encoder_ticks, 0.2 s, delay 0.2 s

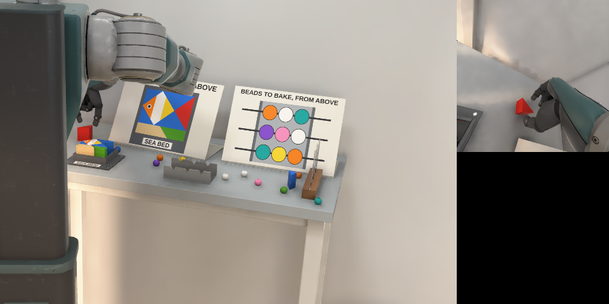R joints 71 18 -72 49 89 -55 -36, 708 -20 60, 0 1 -100, 54 84 0, 23, tips 15 20 125, 15 74 126, 6 44 74, -10 41 66, -21 40 59. Torso joints 727. Base. Camera -1081 -190 606, 94 -12 -33, -11 -99 6
2850,2253,1231,2606,3064,1425,1639,23,15,20,125,15,74,126,6,44,74,-10,41,66,-21,40,59,727,0,0,2048

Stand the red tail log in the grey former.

2847,2254,1230,2606,3063,1429,1638,22,15,22,125,15,71,126,6,44,74,-10,41,66,-21,40,59,727,0,0,2048
